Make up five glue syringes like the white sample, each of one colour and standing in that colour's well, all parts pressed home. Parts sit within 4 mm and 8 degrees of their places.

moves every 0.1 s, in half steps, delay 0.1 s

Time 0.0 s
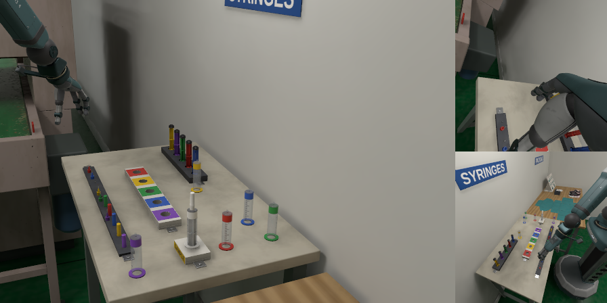C520 R384599588499600500533500594096t515488623i521606624m504606625e357486499

hold
R500496500
R500484500e500484500
R500470500e500468502
R500456500e500456500
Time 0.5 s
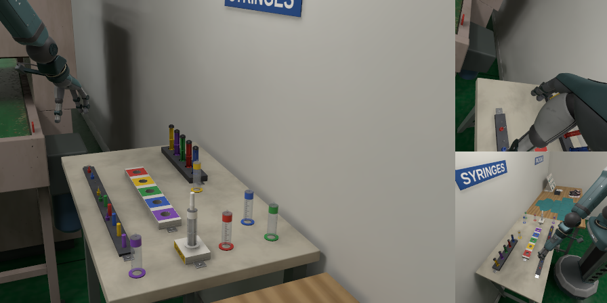C520 R384597588499600500533500594096t515488623i521606624m504606625e357485498

R500448498e499454494
R500446500e497454493
R500454500e498456498
R500460500e500458502
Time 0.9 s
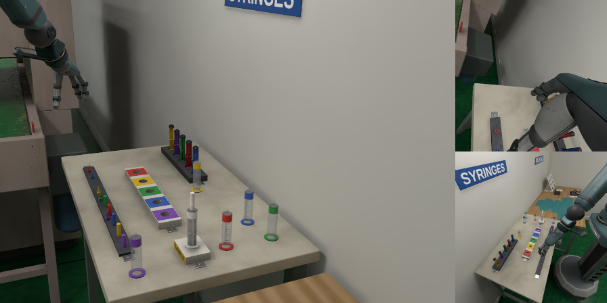C520 R384586588499600500533500594096t515488623i521606624m504606625e357475497

R500458500e500458500
R500458500e500458500
R500460500e500458500
R500460500e500460502
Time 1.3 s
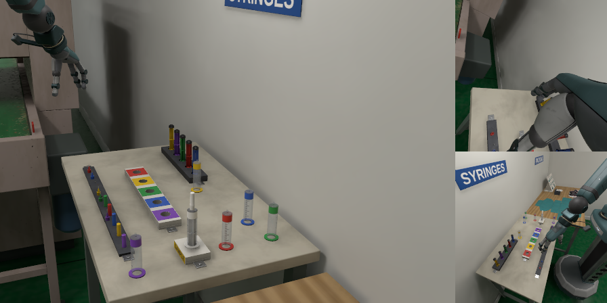C520 R384577588499600500533500594096t515488623i521606624m504606625e357466497

R500460500e500458500
R500466498e501460504
R500480498e503470509
hold
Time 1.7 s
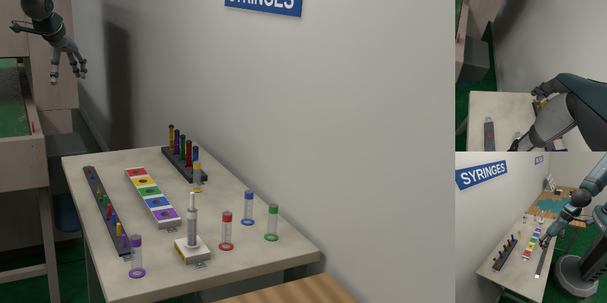C520 R384570587499600500533500594096t515488623i521606624m504606625e357458498

hold
hold
hold
hold
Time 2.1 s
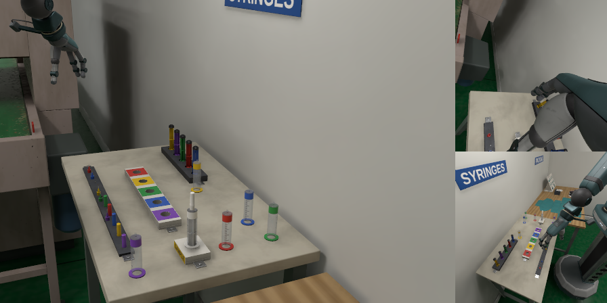C520 R384570587499600500533500594096t515488623i521606624m504606625e357456499

hold
B501500502
R500498500
hold
hold
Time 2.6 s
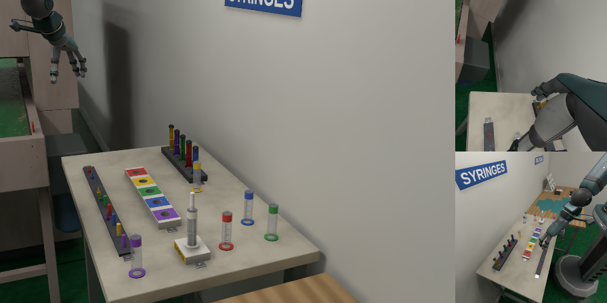C520 R384570588499600500533500594096t515488623i521606624m504606625e357456499

hold
hold
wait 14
E504501
E518502
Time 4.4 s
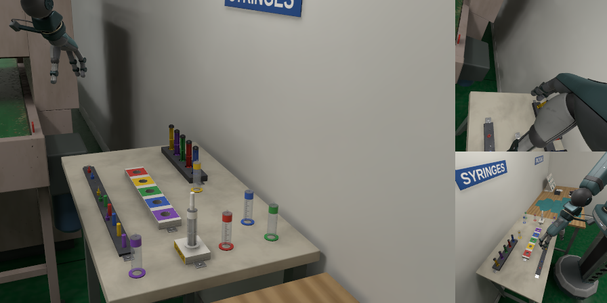C520 R383570588499600500533500594096t515488623i521606624m504606625e357456499

E538504
E563507
E588511
E612514
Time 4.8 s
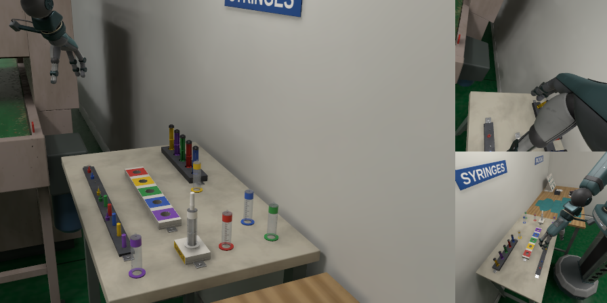C520 R383570588499600500533500594096t515488623i521606624m504606625e357456499

E634516
E652518
E666520
E676521
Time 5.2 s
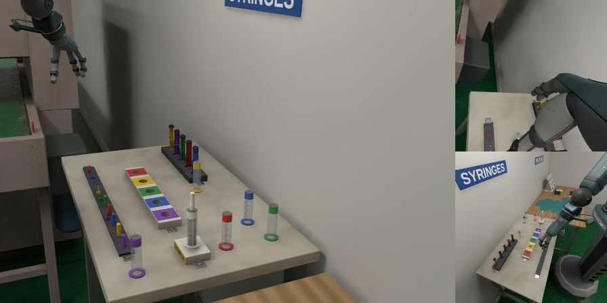C520 R383570588499600500533500594096t515488623i521606624m504606625e357456499

E683522
E685522
E684522
E677521
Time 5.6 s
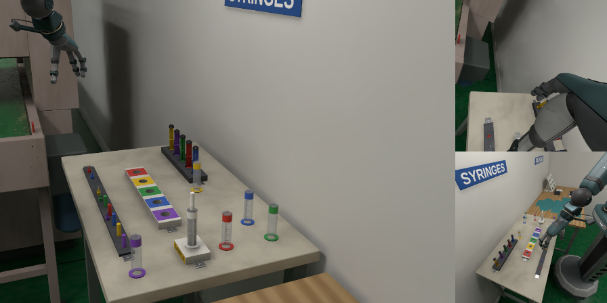C520 R383570588499600500533500594096t515488623i521606624m504606625e357456499

E667520
E652518
E634516
E613513
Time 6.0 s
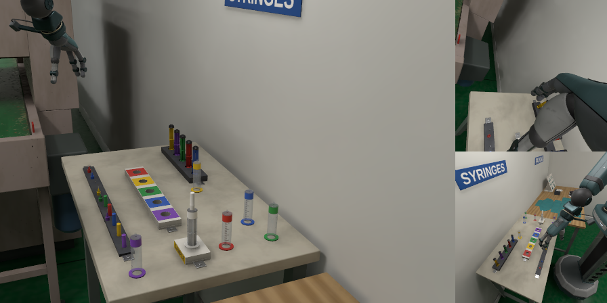C520 R383569588499600500533500594096t515488623i521606624m504606625e357456499

E589510
E563507
E537504
hold
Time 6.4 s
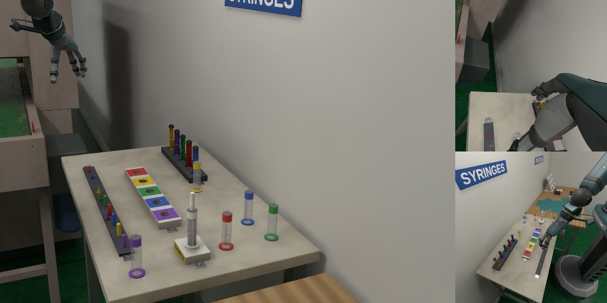C520 R383569588499600500533500594096t515488623i521606624m504606625e357456499

hold
hold
hold
hold
hold
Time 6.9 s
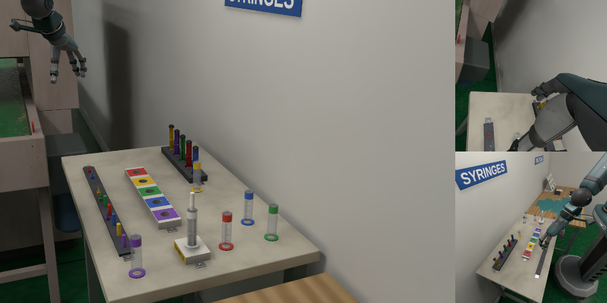C520 R383569588499600500533500594096t515488623i521606624m504606625e357456499

E499500
E490499
E473497
E450494
E425491
E400489
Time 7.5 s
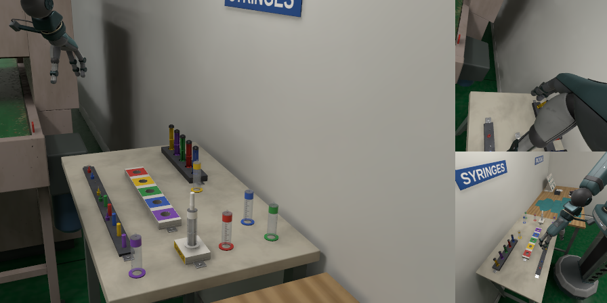C520 R383569588499600500533500594096t515488623i521606624m504606625e357456499

E378486
E358484
E342481
E329480
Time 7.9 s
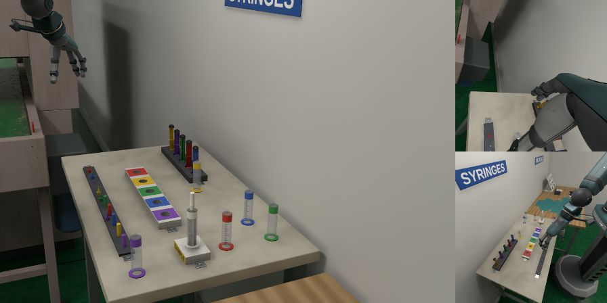C520 R383569588499600500533500594096t515488623i521606624m504606625e357456499

E320479
E316478
E316478
E319479
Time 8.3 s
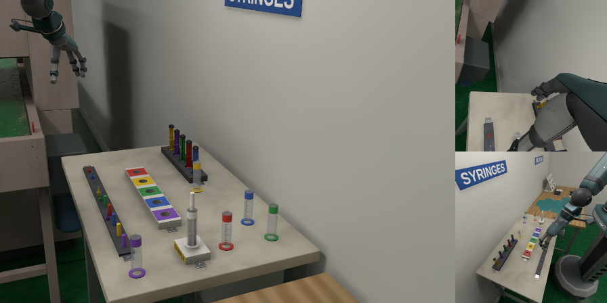C520 R383569588499600500533500594096t515488623i521606624m504606625e357456499

E327480
E339481
E356483
E375485
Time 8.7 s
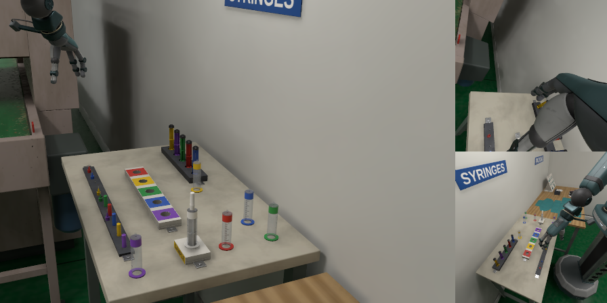C520 R383569588499600500533500594096t515488623i521606624m504606625e357456499

E397488
E421491
E448494
hold
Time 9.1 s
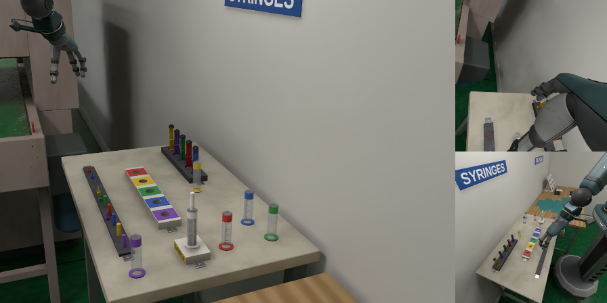C520 R383569588499600500533500594096t515488623i521606624m504606625e357456499

hold
hold
hold
hold
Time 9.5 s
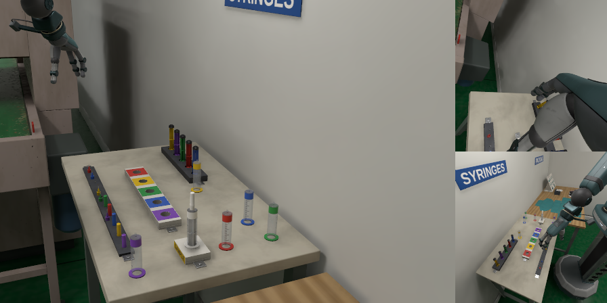C520 R383569588499600500533500594096t515488623i521606624m504606625e357456499

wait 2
B500500501
B500500505
B500500508
B500500507
hold
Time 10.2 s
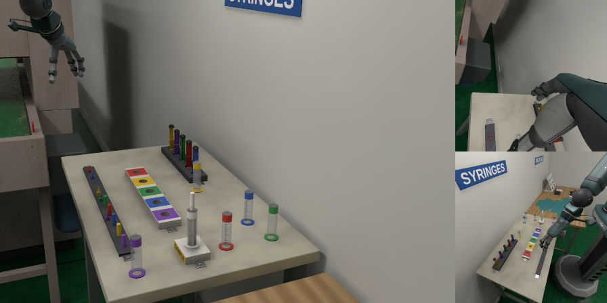C520 R382569589499600500532500595096t515488623i521606624m504606625e357456499

hold
hold
hold
hold
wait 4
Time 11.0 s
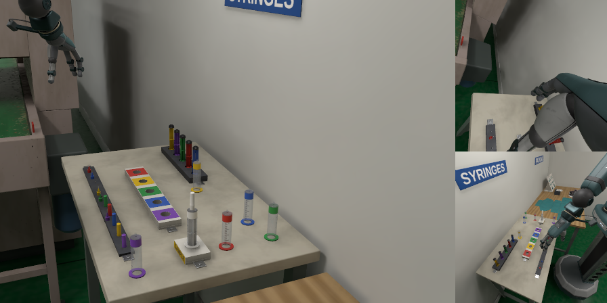C520 R381569589499600500531500595096t515488623i521606624m504606625e357456499

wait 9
B496500500
B485500500
B470500500
B456500500
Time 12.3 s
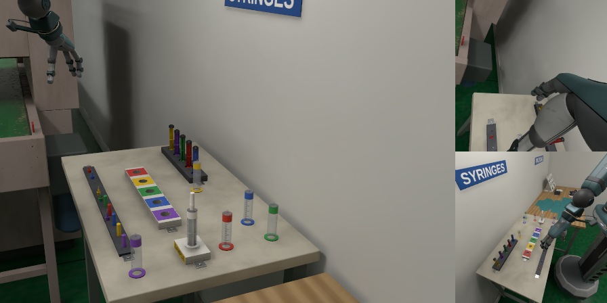C520 R380570588499600500531500595096t515488623i521606624m504606625e355456498

B446500500
B440500500
B439500500
B441500500
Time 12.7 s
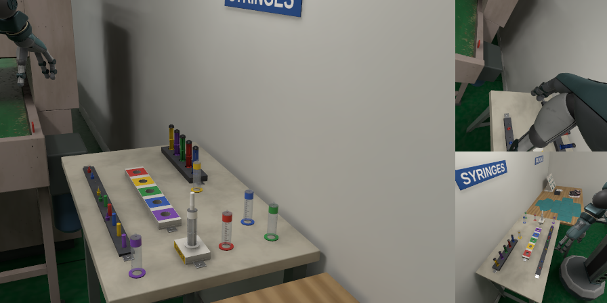C520 R362570574499600500531500595096t515488623i521606624m504606625e338456485

B447500500
B458500500
B472500500
B486500501
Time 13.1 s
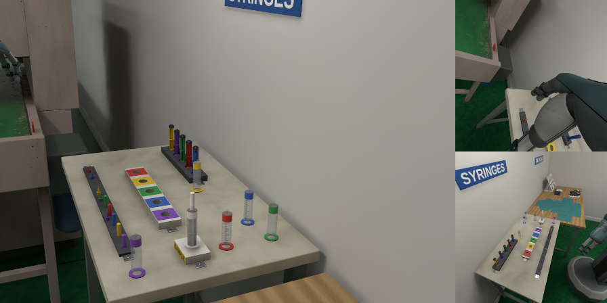C520 R344569561500600500531500595096t515488623i521606624m504606625e320456472

B497500506
B501500518
R500500502 B501500534
B500500548
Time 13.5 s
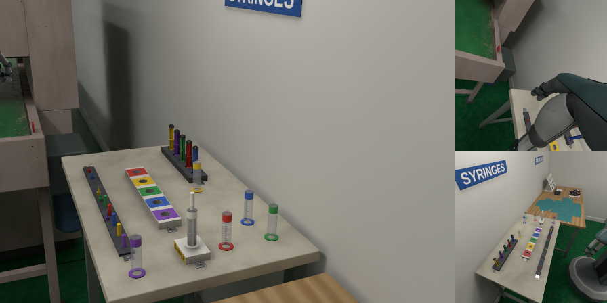C520 R340570560499600500530500596096t515488623i521606624m504606625e317456470

B500500560
R498500499 B500500568
B500500573
B500500575
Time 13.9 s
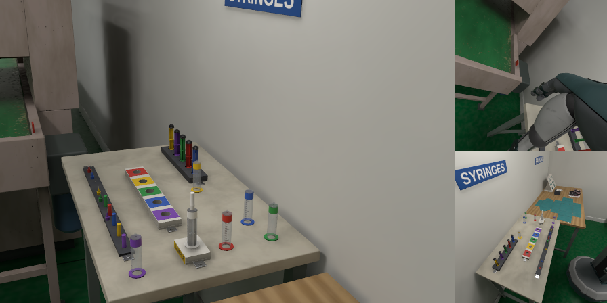C520 R317569565499600500513500599096t515488623i521606624m504606625e309456473

B500500573
R500500500 B500500568
B500500559
B500500549
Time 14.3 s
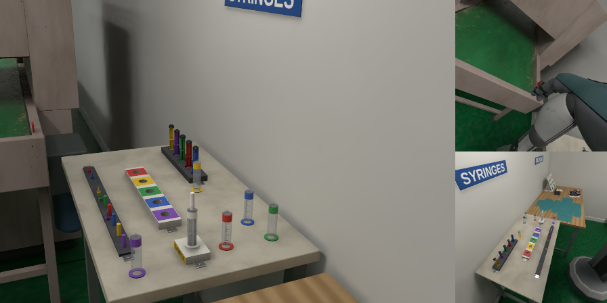C520 R287569567499600500492500600096t515488623i521606624m504606625e300456475

B500500535
R503500500 B500500520
B502500504
B510500491
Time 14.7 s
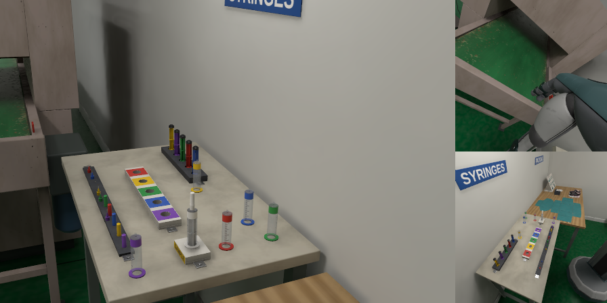C520 R272569565499600500481500598096t515488623i521606624m504606625e295456475

R502500501 B523500478
R503502505 B536499467
B547498457
R505502504 B555498451
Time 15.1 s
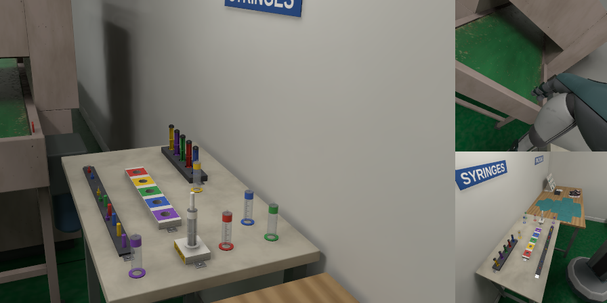C520 R283569573500600500486500599096t515488623i521606624m504606625e301456483

B561497447
B565497442
B566496441
B565497444
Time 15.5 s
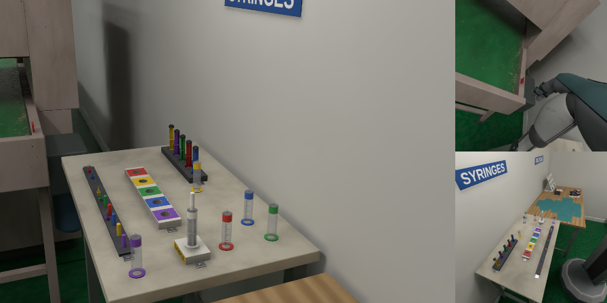C520 R318570596500600500502500600096t515488623i521606624m504606625e321456503

R501498498 B560497448
B552498454
B543498461
B532499472
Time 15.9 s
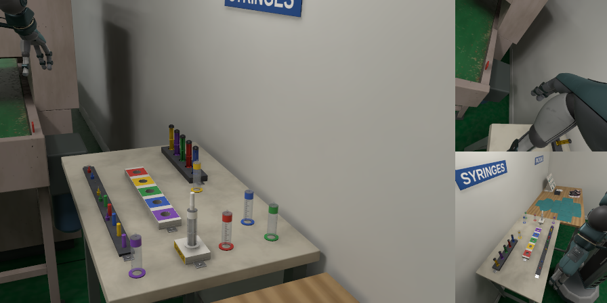C520 R356570613499600500518500598096t515488623i521606624m504606625e344456521

R497498497 B519499484
R494498498
R495498496
hold
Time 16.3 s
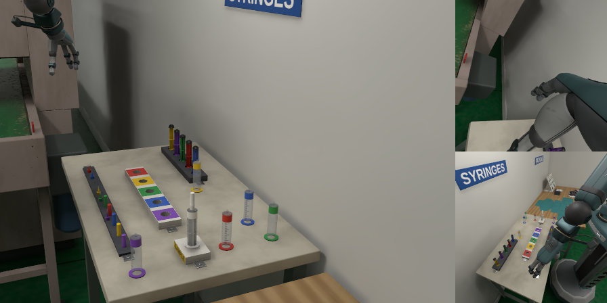C520 R370570618499600500523500597096t515488623i521606624m504606625e353456526

hold
hold
hold
hold
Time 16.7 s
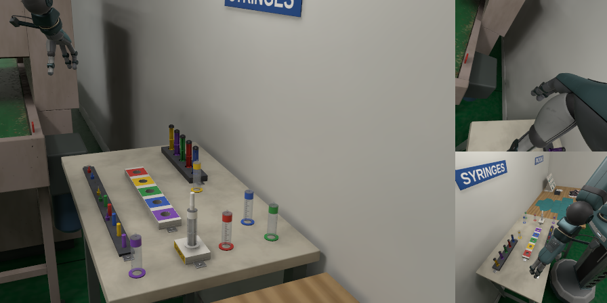C520 R370570618499600500523500597096t515488623i521606624m504606625e353456526

hold
hold
Ri501500500m501500500
Ri502500500m502500500
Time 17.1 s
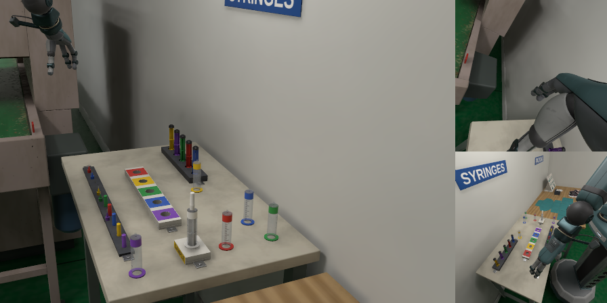C520 R370570617499600500523500597096t515488623i521606624m504606625e353456526

hold
hold
Ri501500500
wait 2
R519496485500504500500t500508501i500489501m500492500
R541494466500510500500t500511501i500485501m500488500
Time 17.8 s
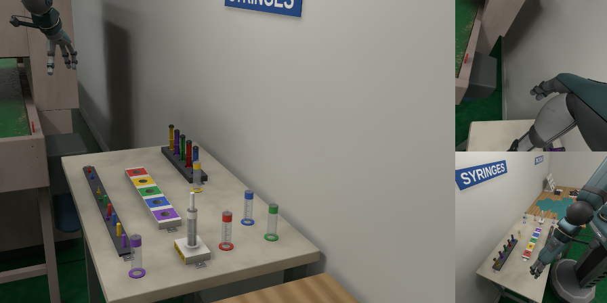C520 R370569617499600500523500597096t515488623i524605624m506606625e353456526

R564494446500518500500t500514501i500486501m500488500
R578498431500522500500t500512500i500489500m500488500
R588504428500524500500t500512500i500489500m500488500
R591512424500526500500t500512500i500490500m500488500
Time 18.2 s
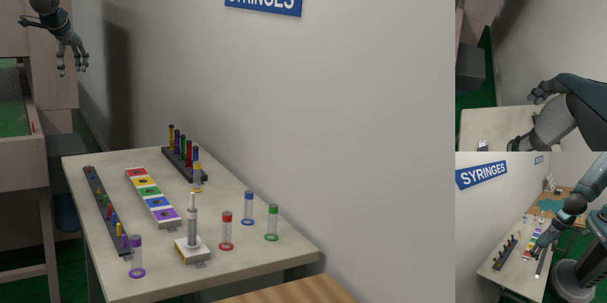C520 R383569606499600501536500593071t515504624i524587626m506591625e355454520

R591520424498526499500t500512500i500489500m501488500
R590528426498526499500t500511500i500490500m501488500
R585542429501526498500t500509500i500495500m500493500
R580556434501526498500t500502500i500496500m500495500
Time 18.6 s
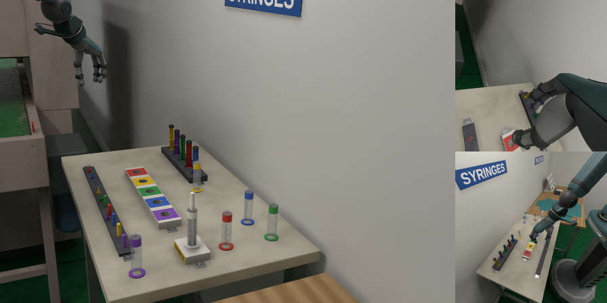C520 R401573591499600500553500585043t515517624i524574626m507576625e359453516

R571574441498522499500t500503500m500497500
R560586451498518499500i500497499
R544592465498512499500t501512497i500493498m500494498
R527586479501508498500t500504499i500498499m500498499
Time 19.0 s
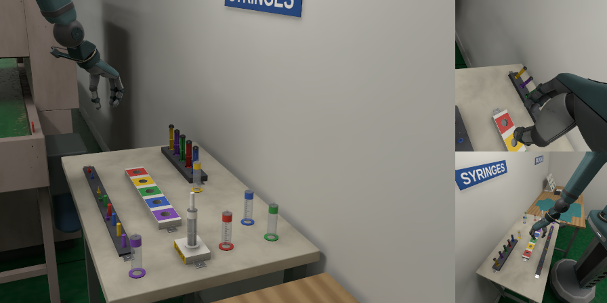C520 R413589580499600500565500576036t515521624i524571625m507572625e369458522

R514568487t500499500i500502500m500501500
R506546493i500504501
R503522497m500502501
R501508498
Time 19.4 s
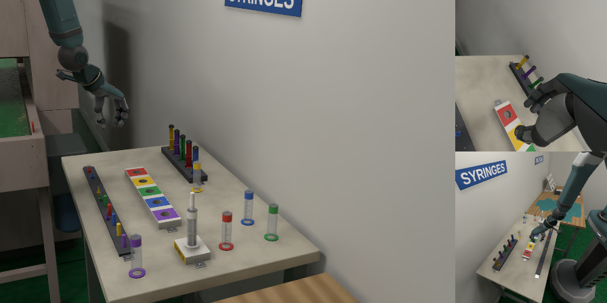C520 R416602578500600500567500574034t515523624i524571625m507572625e379466532

hold
hold
R522496511500502500500
R547492524500504500500
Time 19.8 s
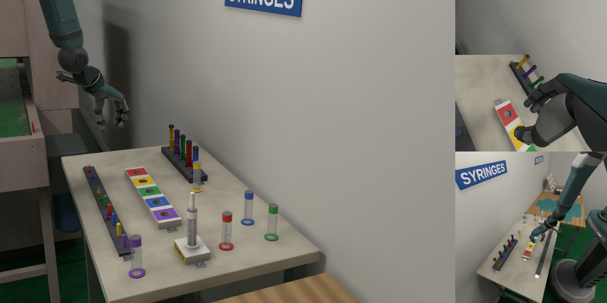C520 R416602578500600500567500574035t515522624i524572625m507572625e380467532

R572494538500506500500
R591498545500508500500
R600502550500508500500
R602504550500508500500
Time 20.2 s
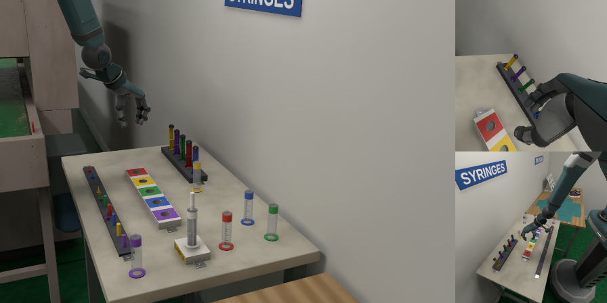C520 R432601586500600500571500571035t515522624i524572625m507572625e385470534

R602508550500506500500
R602512550501506498500
R598522549501506498500
R595530546
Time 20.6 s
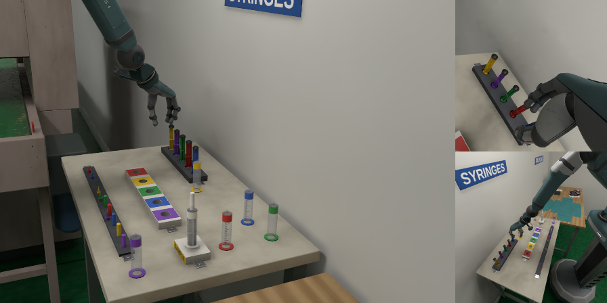C520 R453604598500600500574500568035t515522624i524572625m507572625e394480538

R580542540501504498500
R562552530
R537550517
R515540506502502499500
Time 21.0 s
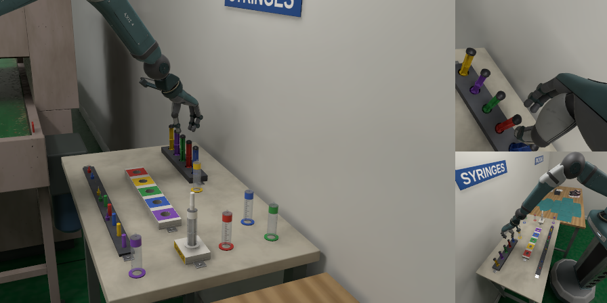C520 R469613605500600499575501566035t515522624i524572625m507572625e403495543

R504522501
hold
hold
hold
R500514500t500505500i500495500m500495500
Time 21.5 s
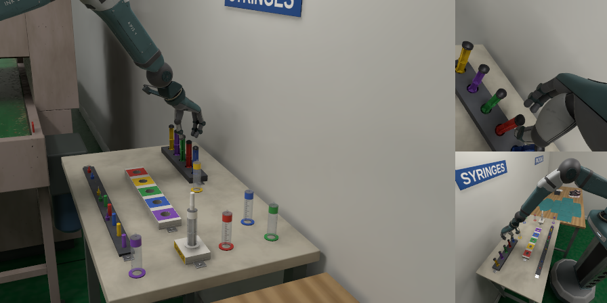C520 R470617606500600500576500565035t515522624i524572625m507572625e405500545

R500528500
R500530500m500495500
R500520500t500504500i500495500m500495500
Rt500503500i500495500m500495500
